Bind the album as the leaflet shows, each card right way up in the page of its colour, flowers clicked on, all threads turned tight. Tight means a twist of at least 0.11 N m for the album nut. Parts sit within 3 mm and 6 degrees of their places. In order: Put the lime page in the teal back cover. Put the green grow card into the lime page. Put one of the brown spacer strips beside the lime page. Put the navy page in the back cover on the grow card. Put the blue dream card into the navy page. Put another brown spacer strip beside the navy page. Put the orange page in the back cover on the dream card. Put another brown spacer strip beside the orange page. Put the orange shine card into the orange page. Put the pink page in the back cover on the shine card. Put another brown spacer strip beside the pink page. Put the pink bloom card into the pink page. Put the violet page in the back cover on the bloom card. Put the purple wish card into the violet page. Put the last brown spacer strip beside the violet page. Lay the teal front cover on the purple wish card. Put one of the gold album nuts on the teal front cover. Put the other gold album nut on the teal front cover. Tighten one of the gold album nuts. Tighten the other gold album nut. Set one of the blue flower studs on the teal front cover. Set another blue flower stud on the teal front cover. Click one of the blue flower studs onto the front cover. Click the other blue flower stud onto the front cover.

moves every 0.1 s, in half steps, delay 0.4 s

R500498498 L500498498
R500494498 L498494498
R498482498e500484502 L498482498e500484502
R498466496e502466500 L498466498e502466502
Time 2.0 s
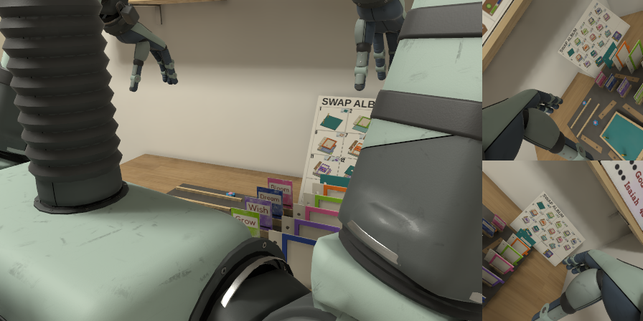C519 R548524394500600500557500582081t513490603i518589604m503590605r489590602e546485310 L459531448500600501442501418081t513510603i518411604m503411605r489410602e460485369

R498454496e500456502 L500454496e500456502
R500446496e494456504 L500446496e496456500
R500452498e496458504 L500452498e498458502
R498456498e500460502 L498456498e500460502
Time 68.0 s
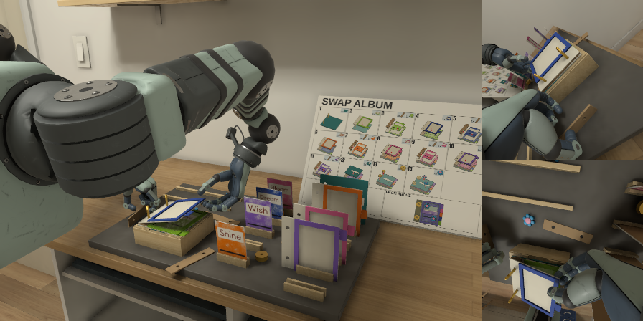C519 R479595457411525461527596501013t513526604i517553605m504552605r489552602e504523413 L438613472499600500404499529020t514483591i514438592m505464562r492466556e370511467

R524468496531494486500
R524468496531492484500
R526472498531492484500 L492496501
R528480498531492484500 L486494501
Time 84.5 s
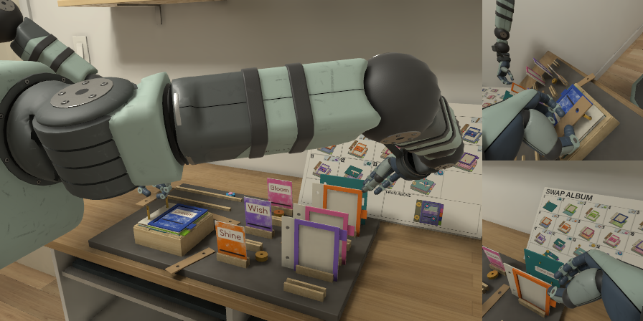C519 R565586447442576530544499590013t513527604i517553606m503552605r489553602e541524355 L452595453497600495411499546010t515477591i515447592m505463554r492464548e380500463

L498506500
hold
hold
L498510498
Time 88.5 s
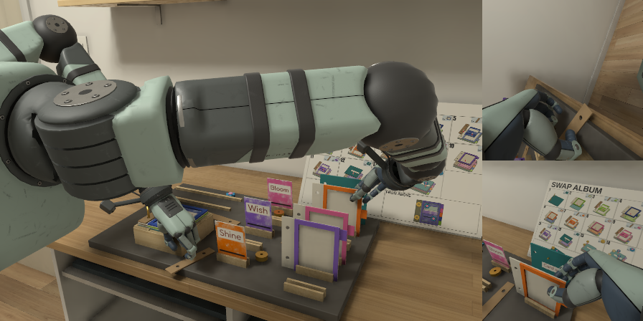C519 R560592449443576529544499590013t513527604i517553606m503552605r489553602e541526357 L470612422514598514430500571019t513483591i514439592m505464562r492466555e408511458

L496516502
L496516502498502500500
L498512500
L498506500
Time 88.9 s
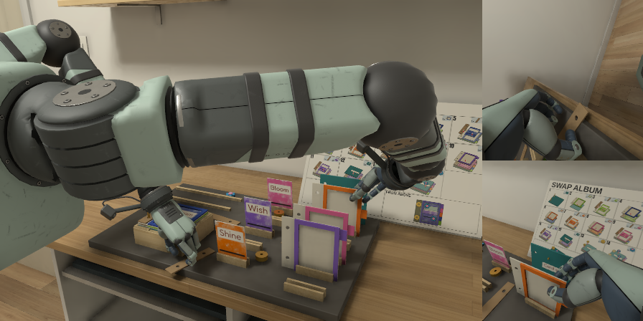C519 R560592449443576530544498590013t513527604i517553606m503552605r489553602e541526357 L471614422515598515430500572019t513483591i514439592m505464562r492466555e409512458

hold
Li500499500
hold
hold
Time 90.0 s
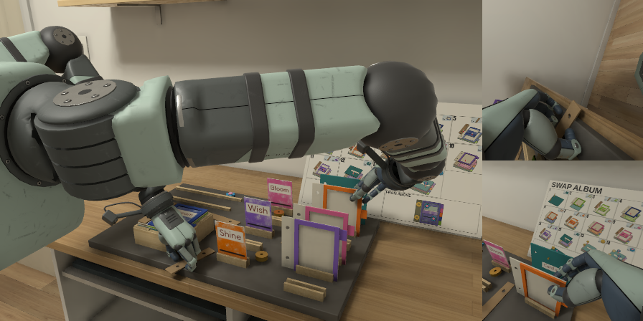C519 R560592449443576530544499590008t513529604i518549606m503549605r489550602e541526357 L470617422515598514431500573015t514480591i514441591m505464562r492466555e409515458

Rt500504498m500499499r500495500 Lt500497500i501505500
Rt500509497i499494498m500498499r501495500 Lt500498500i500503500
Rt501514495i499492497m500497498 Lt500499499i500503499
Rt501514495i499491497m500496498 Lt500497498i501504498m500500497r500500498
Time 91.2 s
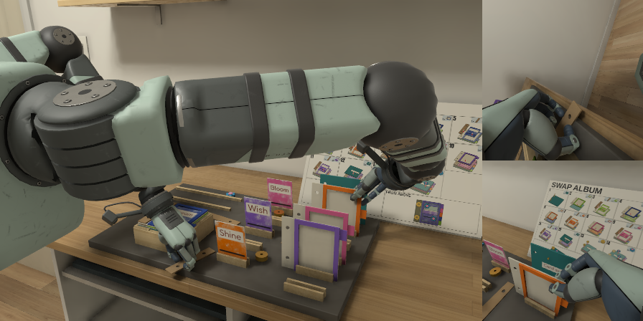C519 R560592449443576530544498590000t513531605i518541605m503543605r490540603e541526357 L470617422515598514431500573009t515476590i515446592m505464558r492466552e409515458

R461404509490500503500t501513496 L496488500
R445418510481498507500 L498470500e490482501
R433446507475500510500e488460521 L498444500500498498500t500497499i501504499r500499500
R425470506469500514500 L498422500500494500500t499498499i500504499m500500501
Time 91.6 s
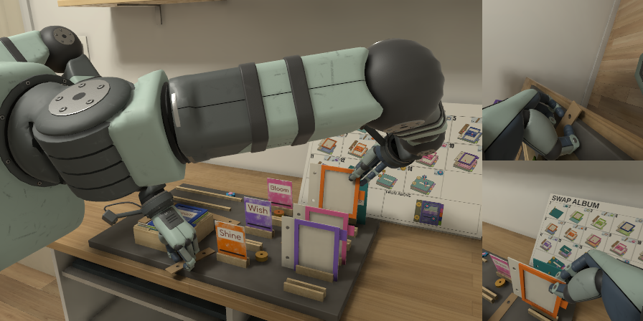C519 R558578450443576530544499590000t513531605i517541605m503543605r490540603e541521354 L470617422515598514431500573009t515476590i515446592m505464556r492466550e409515458

R423486504467500515500t501513495 L498408504498492502500m500500502r500500501
R423496504467502513500 L491404509498490502500t500498499r500500502
R423508504467502513500i500495498 L473422532498488502500
R425518506467500513500r500498499 L456446555498486502500
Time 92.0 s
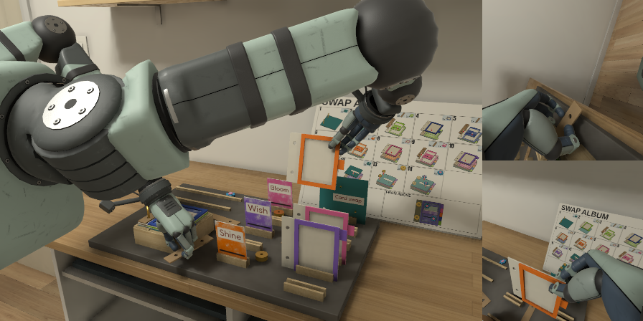C519 R546563452438576518544515588000t513532605i517542605m503543605r490540603e539510355 L470608423515598514430500572009t515476591i515446592m505463554r492465549e407510458

R425526506467500515500t501514495 L442472574498486502500
R425530506467502515500 L438488579498488502500
R427532504467502513500m501498499 L438494579498490502500e420506518
R428532502467500513500 L438494579498490502500
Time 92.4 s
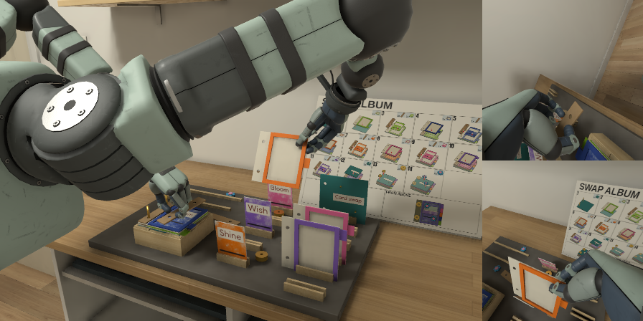C519 R529564452429571500542542581000t513532605i518542605m503543605r490540603e535503363 L466590427512598514424500565009t515477591i515446592m505463556r492465550e397495456

R428530502467500515500t501515495 L438494579498488502500
R428532502467502515500 L438494579498488502500
R428532502469502514500 L438494579500490502500
R428532502469500514500 L442496576500490502500
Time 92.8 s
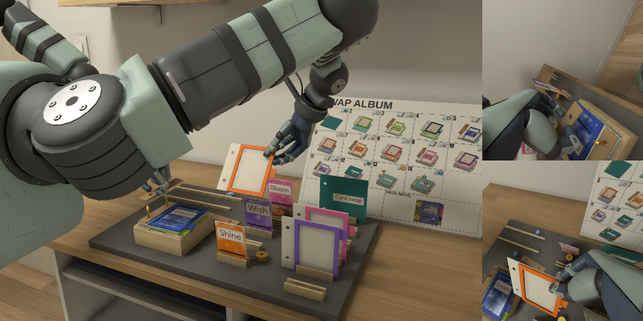C519 R513571454422560484537565566000t513532605i518542605m503543605r489539602e531502376 L453587445510599513419500558009t515477591i515446592m505463556r492465551e380492459

R428532502467500515500 L456514553498490502500
R428532502467502515500 L474530530498490502500
R428534502467502513500 L489524513
R432534501469502514500
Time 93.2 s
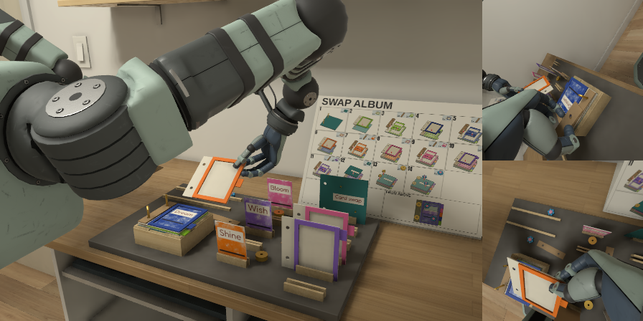C519 R497577454416545471528584547000t513532605i518542605m504543605r489539602e525506388 L440586463508599512414500551009t515477591i515446592m505463556r492465551e365493459

R452534498475502512500 L500500498502500500500
R472532498481500511500 L500498496
R488518497490500505500
R498506498496500502500
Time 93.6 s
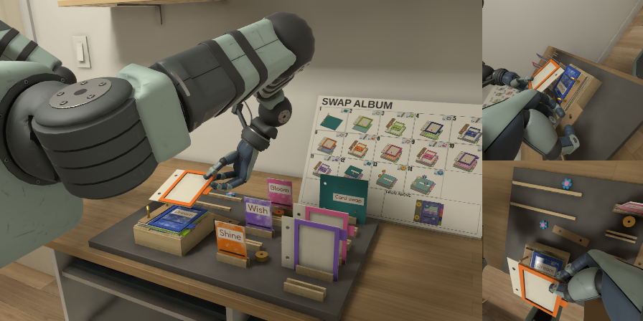C519 R480585455411527462519595523000t513532605i518542605m504543605r489539602e517513401 L435591470506599511411500546009t515477591i515446592m505463556r492465551e360496460

R500498496
hold
hold
hold
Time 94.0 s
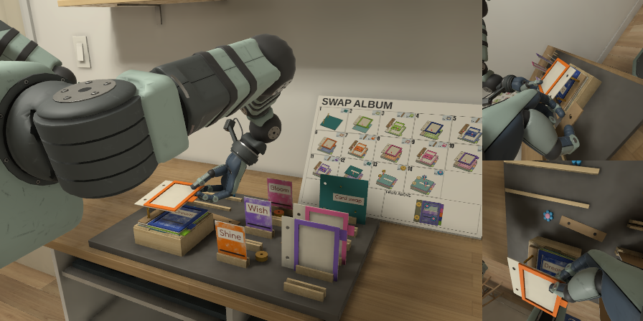C519 R475590456410516460513599511000t513532605i518542605m504543605r489539602e511520408 L435591470506599512411500546009t515477591i515446592m505463556r492465551e361496460

hold
R502500498t502515494
R504500496
L502498498
R500500496
hold
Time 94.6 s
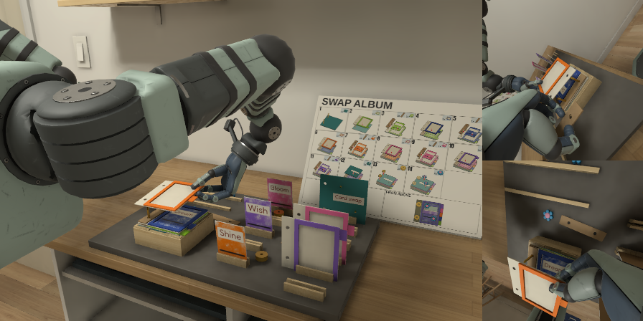C519 R475590455410516460513599511000t513532605i518542605m504543605r489539602e511521408 L435591469506599512411500546009t515477591i515446592m505463556r492465551e361496460

hold
R500500498496500498500
R500502496494500498500
R498502496492500497500
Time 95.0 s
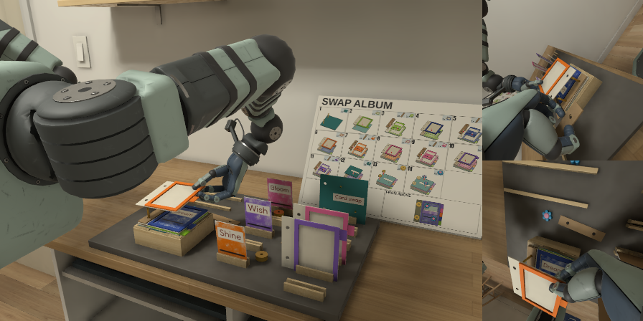C519 R476590455410516460513599511000t513533605i518542605m504543605r489539602e511521408 L435591469506599512411500546009t515477591i515446592m505463556r492465551e361496460

R498502496492500497500
R500502498492500497500
R500504496492500497500
R500504496492500497500
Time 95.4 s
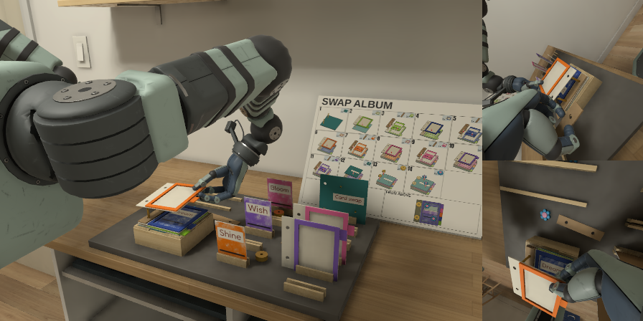C519 R476591455410516459514599508000t513533605i518542605m504543605r489539602e510521409 L435591469506599512411500546009t515477591i515446592m505463556r492465551e361496460

R500504496494500498500
R498506496
R498508496498500500500m500498500r501498499
R498508496
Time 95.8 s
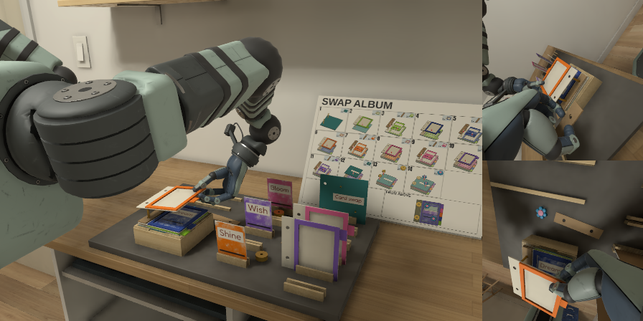C519 R476591455410515458516599502000t513533605i518542605m504543605r489539602e507521411 L435591470506599512411500546009t515477591i515446592m505463556r492465551e361496460

R498504494
R498502498
R500502502
R502502500
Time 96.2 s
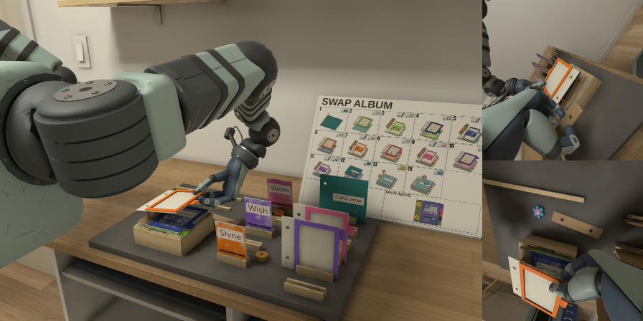C519 R476593455411515458517599499000t513533605i518542606m504543606r490539602e505523413 L435591469506599512411500546009t515477591i515446592m505463556r492465551e361496460

R504502496
R502502494500500494500
R498504494499500488500
R494502496497502486500
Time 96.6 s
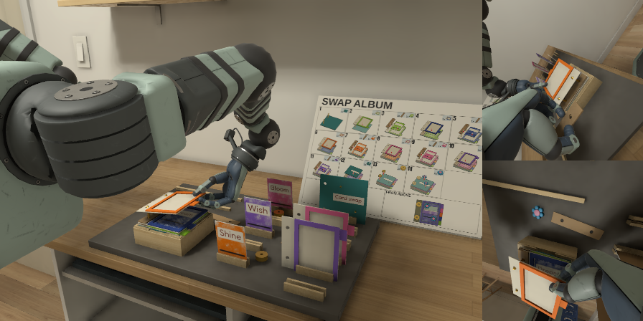C519 R476594455411515458517599499000t513533605i518543606m504543606r490539602e504524413 L435591469506599512411500546009t515477591i515446592m505463556r492465551e361496460

R496502496499502486500
hold
R498500498500500498500
hold
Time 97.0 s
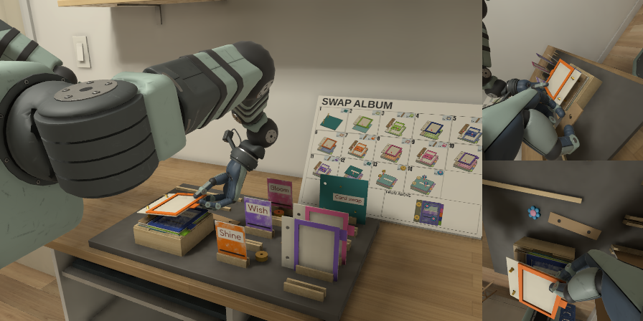C519 R476595455411520458523597498000t513533605i518542606m504543606r490539602e504523413 L435591469506599512411500546009t515477591i515446592m505463556r492465551e361496460

hold
hold
Rm500497498
R498498496
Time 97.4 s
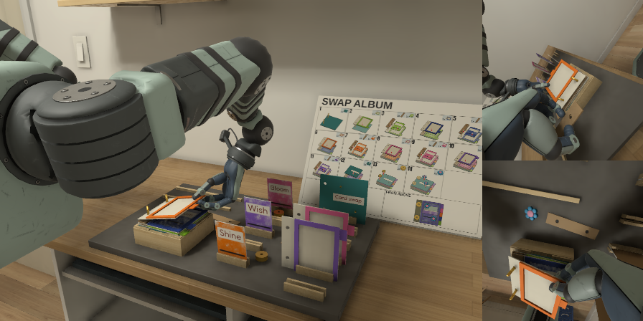C519 R475596455412524458527596498000t513533604i518543606m504543606r490539602e503521414 L435591469506599512411500546009t515477591i515446592m505463556r492465551e361496460

hold
R498498496
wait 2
Rt501511496i499496498m500498499r500499499 L518500473500502500500
Rt500504499i500499500m500499500r500499500 L538500447498504500500
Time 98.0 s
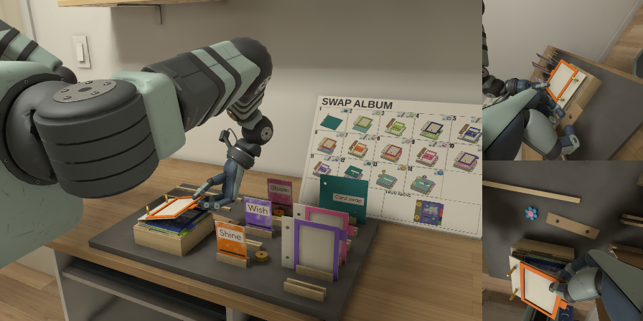C519 R475596455412524458527596498000t514533604i518543606m503543605r490539602e503521414 L435591469506599512411500546009t515477591i515446592m505463556r492465551e361496460

Rt500499500i500501500m500501500r500501500 L554500430498506500500
L558504424498506498500
Rm500501500r500502500 L547510437e546512508
Rt500500499i500502501m500502500r500502500 L533512456500504498500e535516509
Rt500498500i500505501m500503500r500504500 L516510475
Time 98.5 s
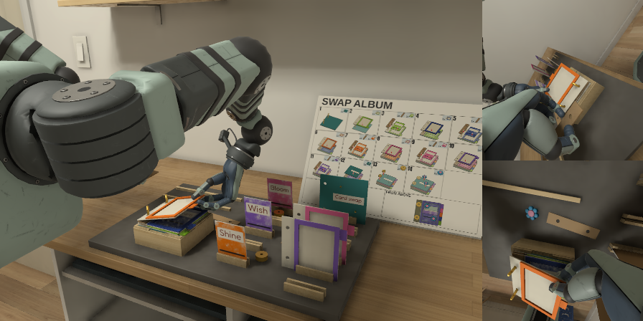C519 R475596455412524458527596498000t513532605i518543606m503543605r490538602e503521413 L439591464506599511412500548009t515477591i515446592m505463556r492465551e364496461

Rt500494500i500511500m500507500r500509500
Rt500494500i500516500m500507500r499515501
R500498498t500497500i500508499r500509500
R506494500t499500500i500502499r500504500
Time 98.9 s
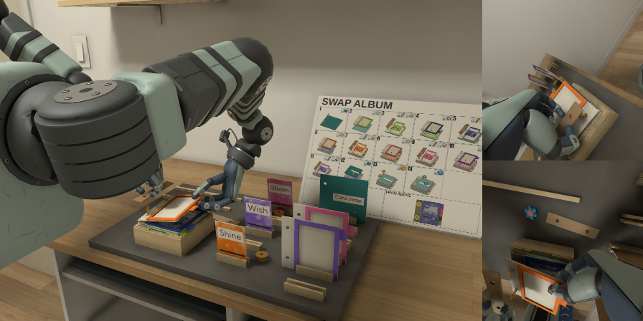C519 R475596455412524458527596498001t513530605i518542606m503544606r490540602e503521413 L449593451508599510414501551009t515477591i515446592m505463556r492465551e374497462

R514490503t500502500
R525492510i500498500
R533490515t500501500
R531470512508498497500
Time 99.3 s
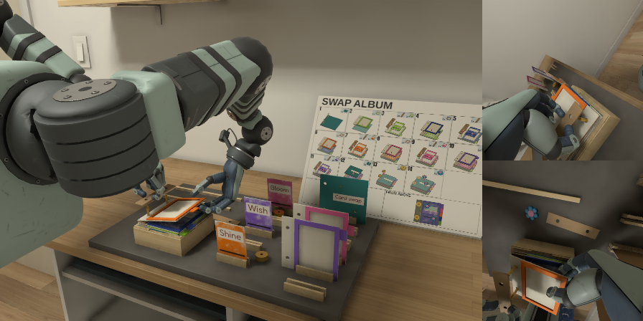C519 R475596455412524458527596498016t513525605i518555606m503552605r489553602e503521414 L450594450508599510414502551009t515477591i515446592m505463556r492465551e375497462

R524450506516498495500
R515452493525498492500
R510468481531498490500
R512482471535496491500
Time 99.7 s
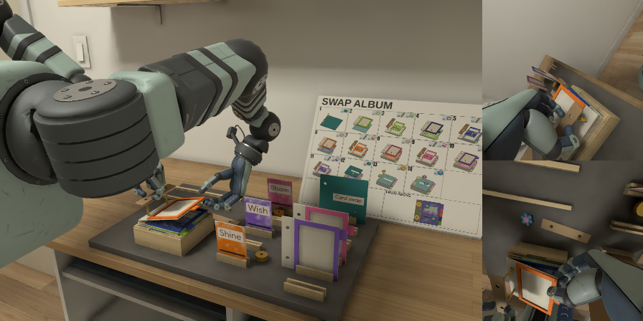C519 R480594458412524458527596498014t513526605i518553606m503552605r490553602e501522415 L450594450508599510414502551009t515477591i515446592m505463556r492465551e375497462

R515494465537496489500e574480429
R515498461537496489500e572492423
R517498459535496489500
R517498459535496489500
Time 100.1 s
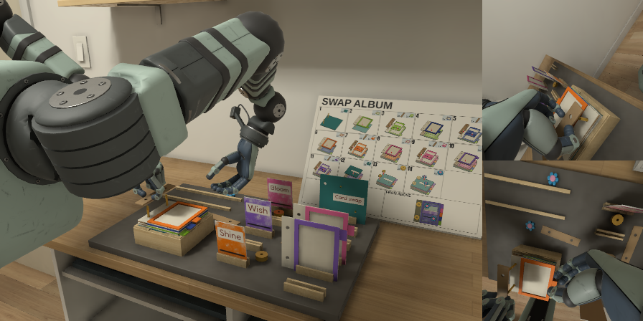C519 R484585457415536462533593515013t513526605i518552606m503552605r490553602e509511407 L450593450508599510414502551009t515477591i515446592m505463556r492465551e375497462

R515500461535496489500
R515500459535496489500
R515500459535496491500
R515500461535496491500
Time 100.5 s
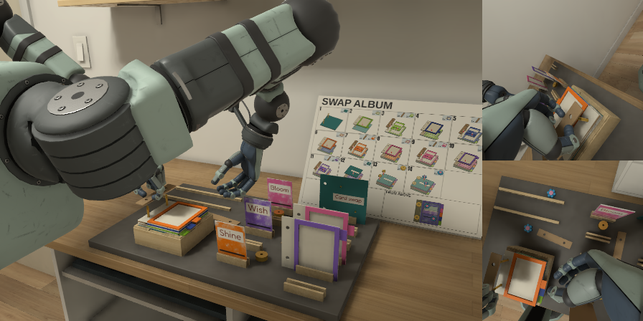C519 R489585450419552472539582541013t513526605i518552606m503552605r490553602e525507390 L450594450508599510414502551009t515477591i515446592m505463556r492465551e375497462

R515502459535496489500
R513500459535496489500
R513500459535496491500
R515500461535496491500
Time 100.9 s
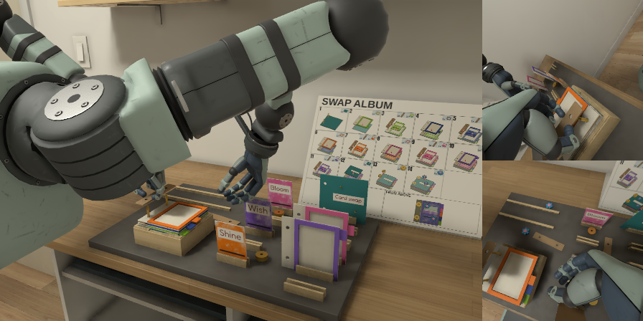C519 R492586442425565486544565562013t513526605i518552606m503552605r490553602e534508372 L450593450508599510414502551009t515477591i515446592m505463556r492465551e375497462

R515502461535498489500
R515502459535496489500
R515502459535496489500
R515502461535496489500
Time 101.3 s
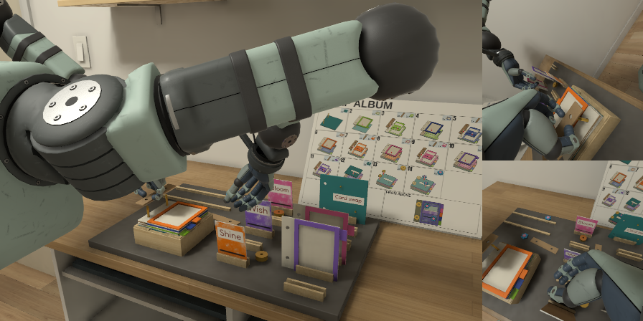C519 R496587433431572502546542578013t513526605i518552606m503552605r490553602e540514352 L450593450508599510414502551009t515477591i515446592m505463556r492465551e375497462

R513502463533496491500
R504510472527496492500
R495516484519498493500
hold
